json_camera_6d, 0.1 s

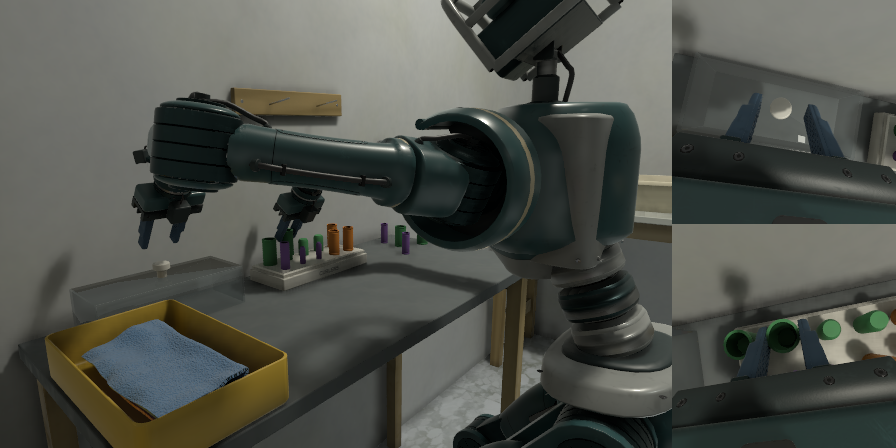R -122 25 1108, -39 73 56, 68 -18 71, 32. L -332 27 853, -40 74 55, 68 -16 71, 50. Base. Camera 345, -2 -98 -20
{"right": {"position": [-0.122, 0.025, 1.108], "rotation": [-0.623, -0.656, 0.426, 0.676, -0.179, 0.714], "gripper": 0.032}, "left": {"position": [-0.332, 0.027, 0.853], "rotation": [-0.612, -0.657, 0.440, 0.683, -0.159, 0.713], "gripper": 0.050}, "base": [0.000, 0.000, 0.000]}

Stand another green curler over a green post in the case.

{"right": {"position": [-0.122, 0.030, 1.108], "rotation": [-0.623, -0.656, 0.426, 0.677, -0.178, 0.714], "gripper": 0.027}, "left": {"position": [-0.332, 0.027, 0.853], "rotation": [-0.612, -0.657, 0.440, 0.683, -0.159, 0.713], "gripper": 0.050}, "base": [0.000, 0.000, 0.000]}
